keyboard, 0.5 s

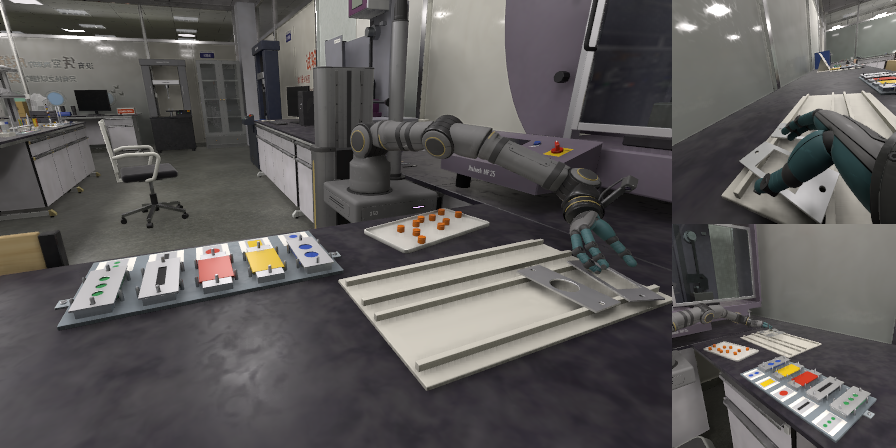R 461 265 520, 25 55 -80, -92 -12 -37, 69, tips 13 -2 105, 18 80 105, 3 80 106. Base. Camera 1112, 0 35 94, 100 1 0

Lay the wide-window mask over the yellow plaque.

> a1 f18
